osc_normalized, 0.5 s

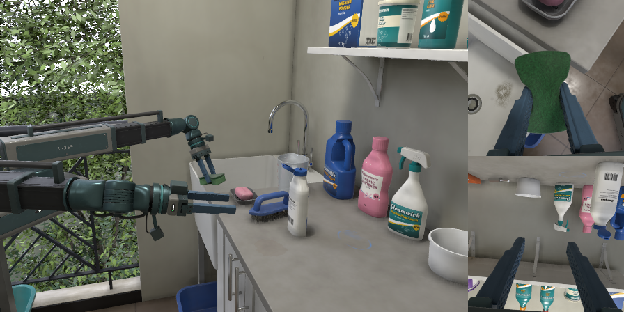R 727 208 1117, 72 67 -17, -68 73 1, 56. L 365 713 947, 47 -5 -88, -9 -100 0, 33. Camera 1113 -463 1468, -46 84 -29, 88 48 1

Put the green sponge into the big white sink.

[0.000, 0.000, 0.000, 0.000, 0.000, 0.000, -0.39, -0.019, 0.723, -0.125, 0.020, 0.358, 0.082, 0.32]
